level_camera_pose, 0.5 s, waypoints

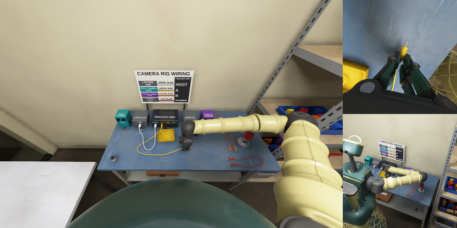R 95 728 386, 0 100 2, 12 2 -99, 11. Base. Camera 781, 0 72 70, 100 0 0
R524682346500600502512502401011 B500500500

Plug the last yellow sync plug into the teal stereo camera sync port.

R497668349482591536532540414000
